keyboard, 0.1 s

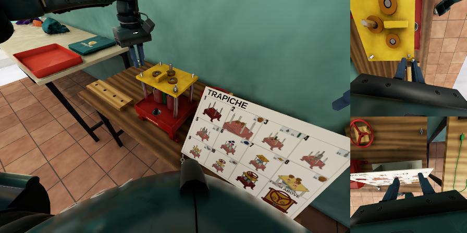R 374 182 187, 11 97 23, 90 0 -44, 50. L -139 230 486, 0 100 0, -78 0 -62, 16. Base. Head 6 48. Camera 533, 0 74 67, 100 0 0

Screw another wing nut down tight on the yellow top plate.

L> f6 x16
